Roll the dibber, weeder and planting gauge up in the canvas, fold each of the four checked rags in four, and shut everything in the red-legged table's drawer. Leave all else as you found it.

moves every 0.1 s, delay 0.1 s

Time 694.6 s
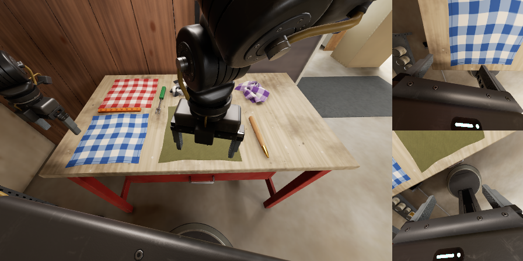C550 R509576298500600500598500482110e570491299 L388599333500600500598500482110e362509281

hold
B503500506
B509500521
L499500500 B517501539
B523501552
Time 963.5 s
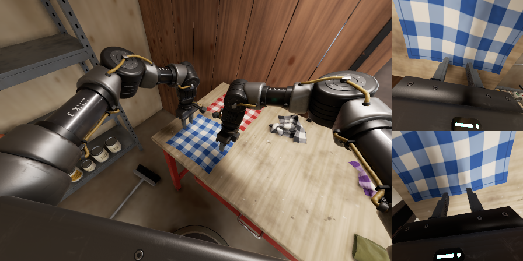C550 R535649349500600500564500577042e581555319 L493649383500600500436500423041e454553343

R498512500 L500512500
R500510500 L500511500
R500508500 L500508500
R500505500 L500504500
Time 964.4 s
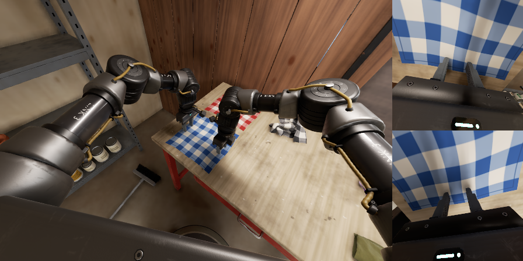C550 R534654349500600500564500577039e580558319 L492654383500600500436500423041e455556342

R499503498 L499504498
R500504499 L499504499
R500503500
L500502500500500500497
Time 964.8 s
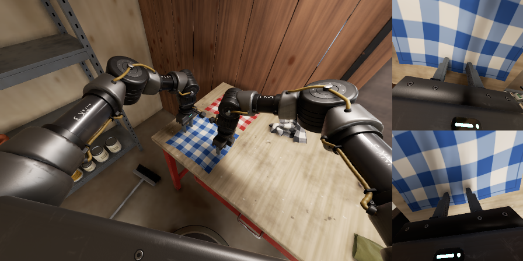C550 R534655349500600500564500577039e580559319 L492655383500600500436500423041e455557343

L500502500500500500496
R500502500500500500496 L500502500500500500504
hold
hold
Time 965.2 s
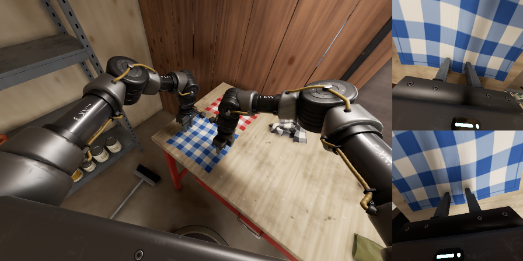C550 R534655349500600500564500577035e580559319 L492655383500600500436500423035e455557343

hold
R500502500500500500495 L500502500500501500495
hold
hold
R500502500500500500495 L500502500500500499495
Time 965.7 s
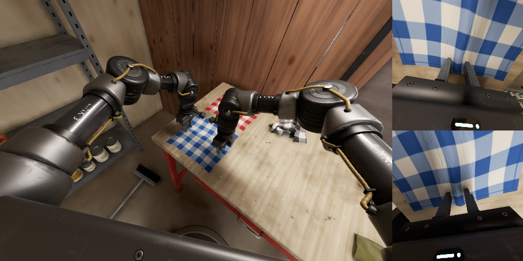C550 R534655349500600500564500577030e580559319 L492655383500600500435500424030e455557343

hold
hold
hold
R500502500500500500495 L500502500499500500496
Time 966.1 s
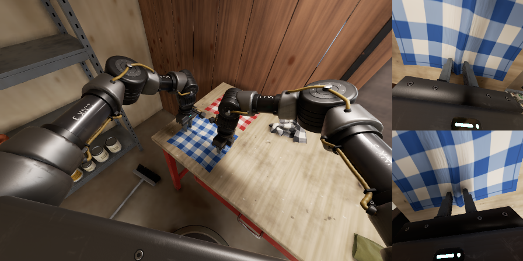C550 R534655349500600500564500577026e580559319 L492655383500600501435501424025e454557343

hold
hold
hold
R500502500500500500496 L500502500500500500495
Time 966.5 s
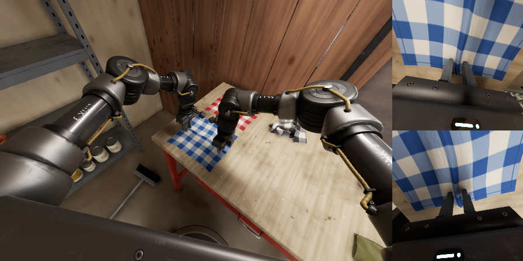C550 R534655349500600500564500577021e580559319 L492655383500600500435500424021e455557343

hold
hold
hold
R500502500500500500495 L500502500500500500495
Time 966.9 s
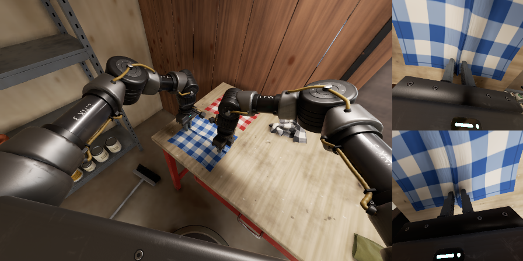C550 R534655349500600500564500577017e580559319 L492655383500600500435500424016e455557343

hold
hold
hold
R501502500499500500494 L500502500500500500494
R501502500499500500494 L500502500500500500494
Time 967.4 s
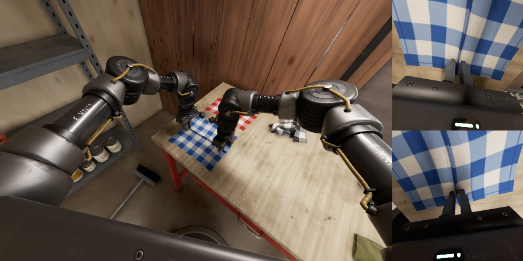C550 R534655349500600500564500577005e579559319 L492655383500600500435500424005e455557343

R500502500500500500495
hold
hold
hold
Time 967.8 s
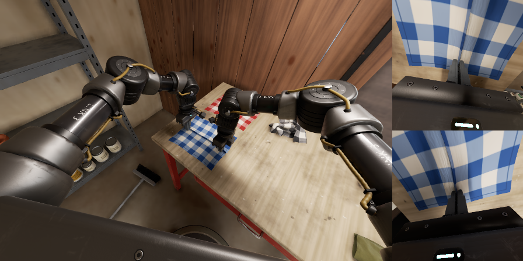C550 R534655349500600500564500577002e580559319 L492655383500600501435500424003e454557343

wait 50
R501500500 L500500500
R501498500 L500498500
R501494501 L501494501
R501490500 L501490501500499500500
R502487500500499500500 L502487500
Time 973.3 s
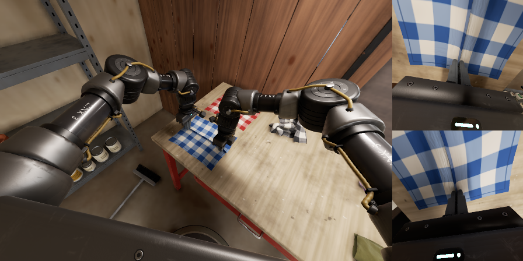C550 R534653348500600500564500577002e580557319 L493653383500600500436500423003e454555342

R503486500 L502485500500499500495
R504484501 L504484501
R505484501 L505484501
R507482501 L507482501
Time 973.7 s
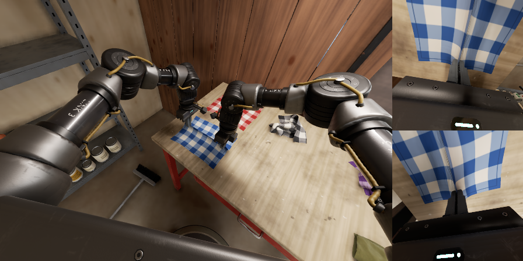C550 R536647349500600500564500577002e583553319 L494647383500600500436500423002e455551343

R509481500e509483499 L510480500
R512479500e510477498 L512479500
R514478500e510473497 L514478500
R514478499e512476496 L515479500
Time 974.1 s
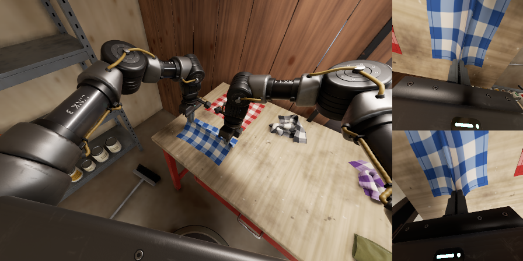C550 R540639349500600500564500577002e587545318 L499639383500600500436500423002e458547342

R515478499 L515478500
R515479500 L515478500
R515480500 L515479500
R516481499 L517481499
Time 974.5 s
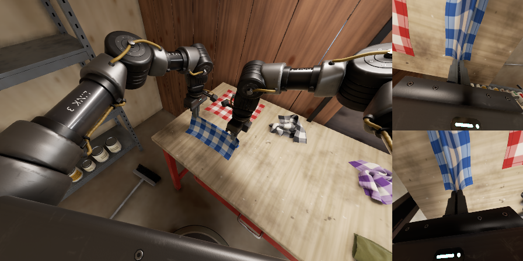C550 R546630349500600500564500577002e592538316 L505630383500600500436500423002e464542340

R518482498 L518483499
R520484497e515481492 L520484498500501500500
R521487497e514479491 L521486497
R519489497500501500500e513484492 L520489497
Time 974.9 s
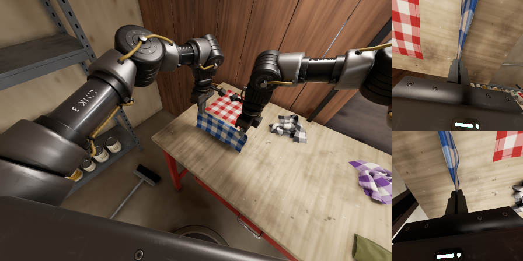C550 R554623348500600500564500577002e599531313 L513623382500600500436500423002e473539337

R516491497 L517491498
R512493498 L512493499
R507495499 L508496499
R503498499
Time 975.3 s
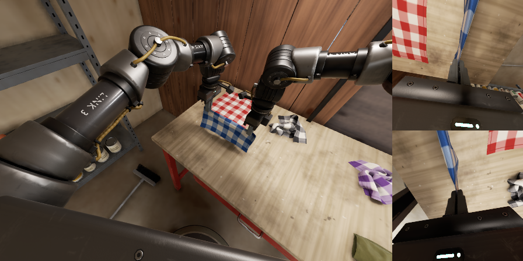C550 R559620347500600500564500577002e603528311 L518620382500600500436500423002e479539335

hold
R500500500
hold
hold
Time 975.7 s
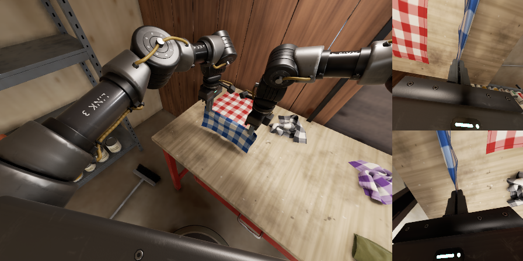C550 R560620347500600500564500577002e603528310 L519620382500600500436500423002e480539334

hold
hold
hold
hold
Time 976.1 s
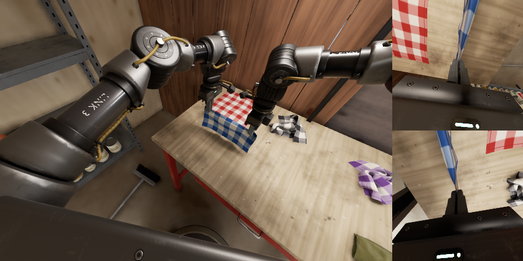C550 R560620347500600500564500577002e603528310 L519620382500600500436500423002e480539334

hold
hold
hold
hold
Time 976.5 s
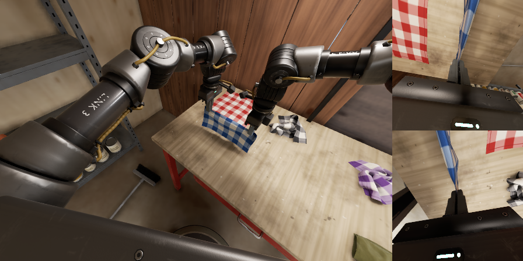C550 R560620347500600500564500577002e603528310 L519620382500600500436500423002e480539334

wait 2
R499501499 L499501500
R499503498 L499503499
R497506497 L498506497
R496509496 L496509496
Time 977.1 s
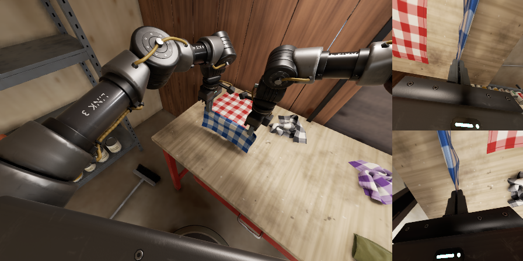C550 R559622347500600500564500576002e603529311 L518622381500600500436500423002e478539335

R495511495 L495511494
R494512493 L494512493
R492512491 L492512491
R491511489 L491511489
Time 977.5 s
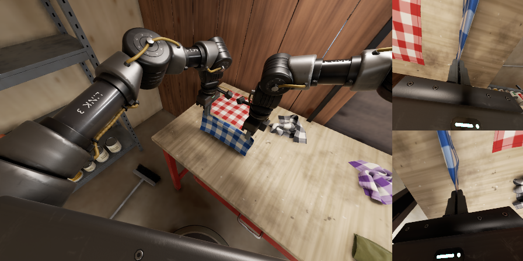C550 R557627344500600500564500577002e603532312 L516627379500600500436500423002e472540338

R491510488 L491510488
R490510488500500499500 L490510488500500499500
R490511488501500499500 L490511488501500498500e475501507
R490512488502500498500 L490512489502500498500e476502506
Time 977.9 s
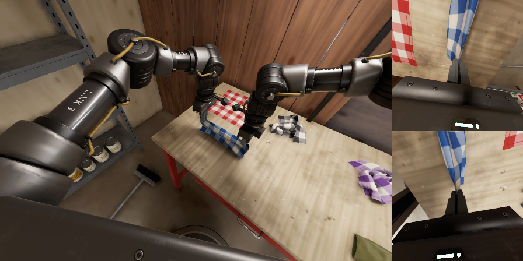C550 R553631339501600501564499576002e601535313 L512631374501600501436502423002e463542341

R490513488503500498500 L490513489503500498500e477503505
R491513488503500497500 L490513488503500497500e474505505
R491513489504500497500 L490513488503500497500e473508505
R490513489504500497500 L490513489503500497500e475508504
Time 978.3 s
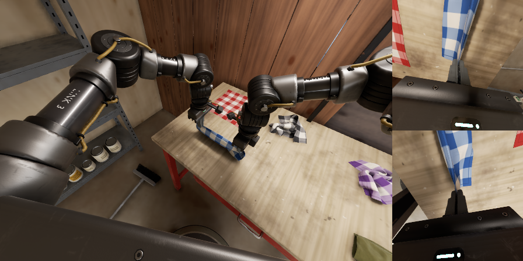C550 R549636335504600505564493576002e597539315 L508636369505600505436507424002e453544343

R490513489504500497500 L490514489504500497500
R491513489504500496500 L491513489504500497500
R492513489504500496500 L492513489504500497500
R491513489503500497500 L492512490504500496500
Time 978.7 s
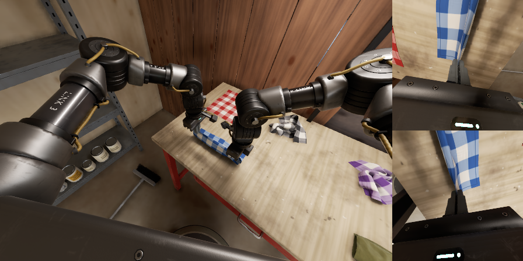C550 R545642330509599511564485576002e590542317 L504642365509599511436514424002e444547344

R491512490503500497500 L491513490504500496500
R492512490504500497500e481506504 L491512490503500497500
R492512490504500497500 L492512490503500497500
R492512490504500497500 L492512490503500497500
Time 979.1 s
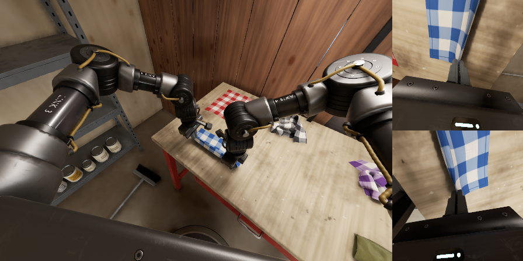C550 R542646326513598516563479575002e583545319 L501646360514598516437521425002e437551344

R492510491503500497500 L493511491503500498500
R493510491 L493510491503500498500
R494509492501500499500 L493509492
R494508492501500499500 L493508493
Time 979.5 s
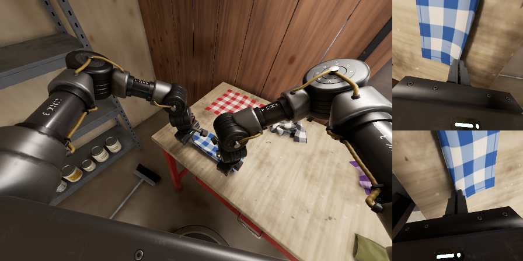C550 R539650322516597519563475574002e576549320 L498650357517597520438526426002e432554343

R494507493 L495506493
R495505495 L495505495
R497503497 L496504496
R499502497 L498502497
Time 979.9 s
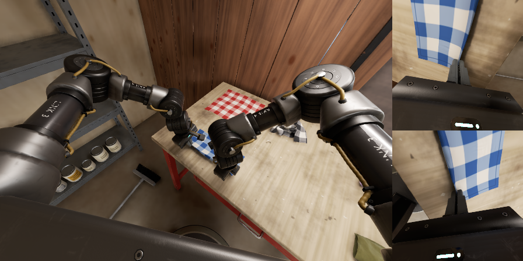C550 R537652320517597520562474574002e573551320 L496653355517597520438526426002e430556343

hold
hold
R500500500 L500500500
hold
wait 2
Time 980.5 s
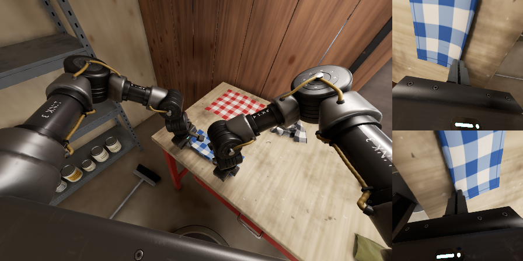C550 R537653320517597520562474574002e572551320 L496653354517597519438526426002e430556343

R499500499499500501510 L499500499499500501510
R498500498497500503506 L499500498497500502506
R498500498496500504510 L498500498496500503513
R498500497495500504500 L498500497495500504500
R498500496494500505508 L498500496495500505521
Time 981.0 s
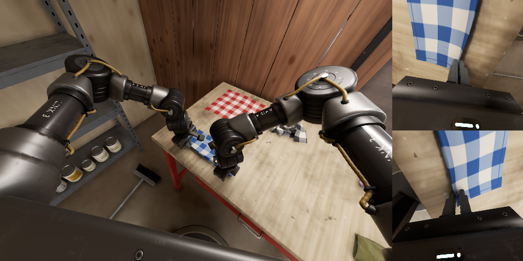C550 R536653319513598516563480575015e577552320 L495653354514598515437520425002e432555343

R497500496494500505500 L497499496494501506500e512494501
R497499496494500505506 L497499496494500505515e513493501
R496499495495500505500 L496499496495500504500
R495500494496500504500 L495500494496500504500
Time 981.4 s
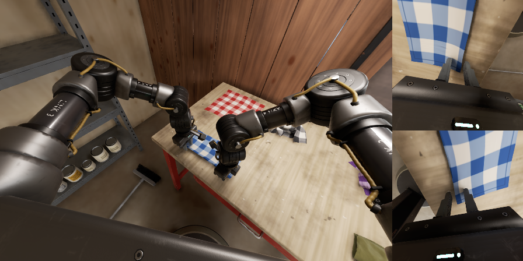C550 R535654317506600507564491576029e582553319 L494654352506600507436510424028e436554344

R494500493497500503500 L494500493496500503500
R493500493497500502500 L493500492497500503500
R493500492497500502500 L493500491498500502500
R493499492498499502504 L493499491498500502504
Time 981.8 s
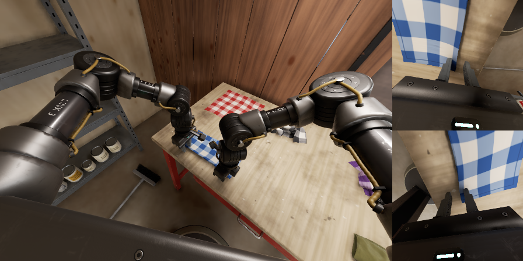C550 R532654315502600502565497576029e583555319 L491654349502600502436503424028e437554344

R495496494499498501500 L494496492498498501500
R496492498499497501507 L496493492499497501507
R499487504499495501500 L498488492499494501500
R502483508499492501500 L500483493499492500503
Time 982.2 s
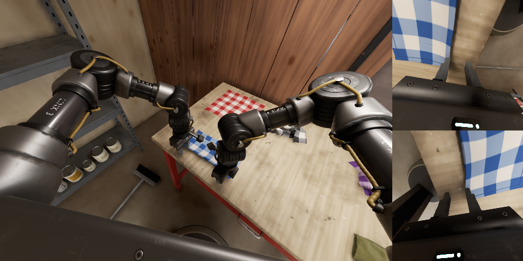C550 R530652313500600500562499578036e583553319 L489652346500600500438501422035e436552344

R504482513500490500500 L502481494500490500500
R505483516500488500503 L504483494500488500500
R505487519500486501500e505484498 L506487494500486499500
R505490521500484502500 L509490495500485498500
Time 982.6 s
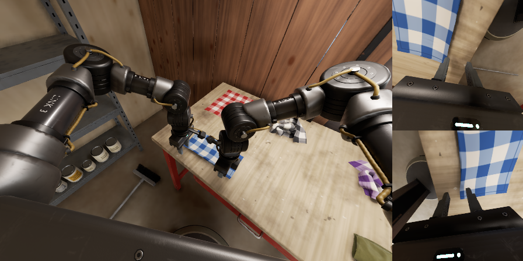C550 R532644319500600500549500587039e586546318 L490645343501600500451500413038e435549344

R506492523500483502500 L510493496500483499500
R506494523500483501500 L510494496500483499503
R507495523500483501500 L510494496499483498500
R506495523500482502504 L510494496499482498504
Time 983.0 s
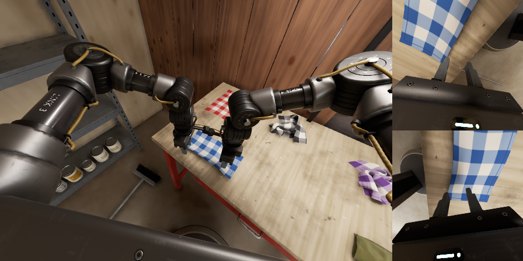C550 R534642328498600499527501596039e588542317 L494642341503600501473501404039e436549344

R505494523501482502500 L510495495500482498500
R506494523501482502500 L511495495500482498500e506499500
R506495523501483502500 L511495496499483498500e505499500
R505496523501482502500 L511496496499483498500e506499500
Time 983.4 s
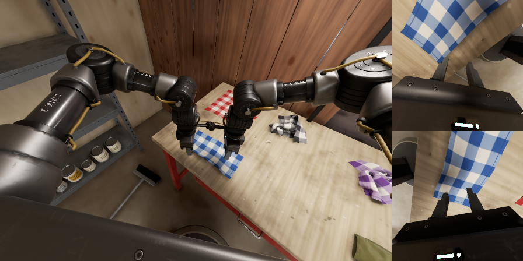C550 R537639338495600499502501600043e590540317 L498639340505600501499501400042e439549344

R503498520500482501500 L511498496500482499500e508499501
R500499517500482501500 L511499497500482499500e511496500
R497502513500483501500 L512502498500482499500e513493500
R496503511500483501503 L512503498501483498503
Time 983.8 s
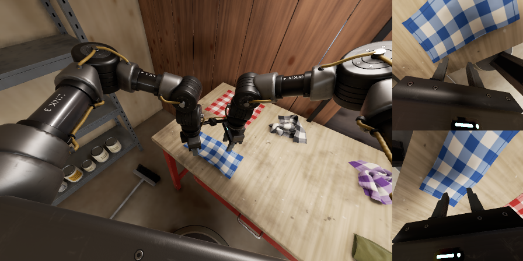C550 R537639346493600497476501597043e586539317 L503639338507600502524501403042e443547344

R495505510499482502500 L513504498501483498500
R494505509499482502500 L513506498501483499500
R494506509499483501500 L513506499501482499500
R494505509500483501500 L513505499501482498500
